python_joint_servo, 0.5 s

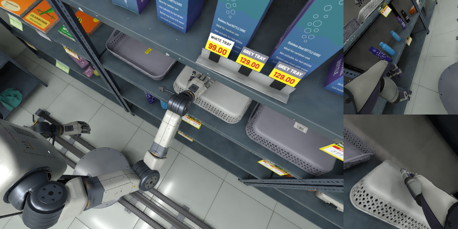R joints 40 23 -15 85 22 -62 8, 735 -269 966, 36 1 -93, 93 8 36, 28, tips 55 104 75, 26 141 101, 4 153 102, -17 144 98, -40 121 88. L joints -52 19 -14 124 9 -28 -19, 198 141 674, 12 0 -99, -82 56 -10, 41, tips 15 -19 124, 21 -75 126, 4 -74 125, -12 -75 122, -27 -77 109. Torso joints 700. Base. Camera 352 -458 1767, 24 23 -94, 65 -76 -2
right.servo_j([0.694, 0.393, -0.254, 1.492, 0.378, -1.079, 0.141])
right.gripper.move(0.028)
right.move_thumb(0.055, 0.104, 0.075)
right.move_index(0.026, 0.141, 0.101)
right.move_middle(0.004, 0.153, 0.102)
right.move_ring(-0.017, 0.144, 0.098)
right.move_little(-0.040, 0.121, 0.088)
left.servo_j([-0.906, 0.326, -0.250, 2.172, 0.162, -0.487, -0.329])
left.gripper.move(0.041)
left.move_thumb(0.015, -0.019, 0.124)
left.move_index(0.021, -0.075, 0.126)
left.move_middle(0.004, -0.074, 0.125)
left.move_ring(-0.012, -0.075, 0.122)
left.move_little(-0.027, -0.077, 0.109)
torso.move(0.700)
base.move(0.000, 0.000, 0.000)

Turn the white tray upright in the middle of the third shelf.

right.servo_j([1.055, 0.264, -0.293, 0.831, 0.346, -0.881, 0.060])
right.move_thumb(0.056, 0.103, 0.075)
right.move_index(0.027, 0.143, 0.097)
right.move_ring(-0.017, 0.145, 0.098)
right.move_little(-0.040, 0.123, 0.085)
left.servo_j([-0.907, 0.326, -0.250, 2.172, 0.162, -0.485, -0.330])
left.gripper.move(0.040)
left.move_middle(0.005, -0.074, 0.125)
